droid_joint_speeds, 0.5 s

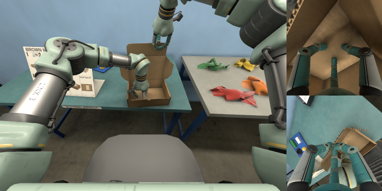R joints 119 15 -100 67 -111 101 15, 640 -82 292, 38 3 -92, -92 -7 -38, 0, tips 0 -12 146, 5 4 145, -5 4 146. L joints 103 8 -116 82 -96 81 124, 530 13 17, 0 0 -100, 18 98 0, 44, tips 0 30 146, 26 -15 146, -26 -16 146. Torso joints 256. Base. Head 0 47. Camera 103 0 491, 68 0 -73, 0 -100 0

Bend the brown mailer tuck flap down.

[-0.12, 0.13, 0.03, 0.36, -0.33, -0.35, 0.46, 0.79, 0.000, 0.000, 0.000, 0.000, 0.000, 0.000, 0.000, 0.000, 0.000, 0.00, 0.00, 0.00, -0.01, 0.00, 0.00, -0.01, 0.63, 0.000, 0.000, 0.000, 0.000, 0.000, 0.000, 0.000, 0.000, 0.000, 0.000, 0.000, 0.000, 0.000, 0.00, 0.00]
